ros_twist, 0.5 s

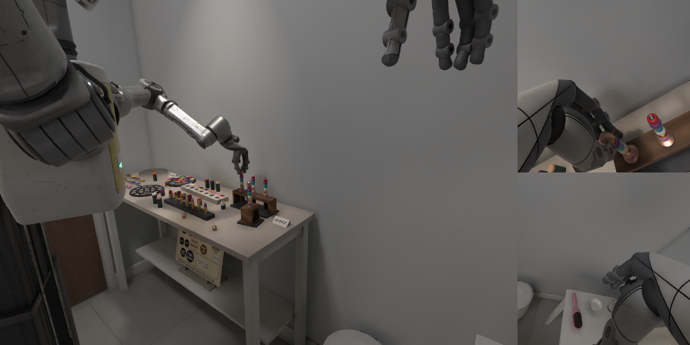R 500 -454 1338, 0 0 -100, 100 0 0, 104, tips 9 -10 133, 25 112 135, 7 113 135, -11 113 131. L 585 425 970, 0 -1 -100, -86 -51 0, 13, tips 16 -37 133, 25 -67 135, 6 -66 134, -11 -44 67. Base. Camera 169 -697 1298, 39 88 -27, 91 -42 -2

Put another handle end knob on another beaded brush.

right_twist: {linear: {x: -0.001, y: 0.000, z: 0.001}, angular: {x: 0.00, y: 0.00, z: 0.00}}
right_gripper: {position: 0.104}
right_thumb: {thumb_x: 0.000, thumb_y: 0.000, thumb_z: 0.000}
right_index: {index_x: 0.000, index_y: 0.000, index_z: 0.000}
right_middle: {middle_x: 0.000, middle_y: 0.000, middle_z: 0.000}
right_ring: {ring_x: 0.000, ring_y: 0.000, ring_z: 0.000}
left_twist: {linear: {x: -0.001, y: 0.000, z: 0.000}, angular: {x: 0.00, y: 0.00, z: 0.00}}
left_gripper: {position: 0.029}
left_thumb: {thumb_x: -0.003, thumb_y: 0.016, thumb_z: 0.002}
left_index: {index_x: 0.000, index_y: -0.010, index_z: 0.001}
left_middle: {middle_x: 0.002, middle_y: -0.010, middle_z: 0.002}
left_ring: {ring_x: 0.000, ring_y: 0.000, ring_z: 0.008}
cmd_vel: {linear: {x: 0.000, y: 0.000}, angular: {z: 0.000}}
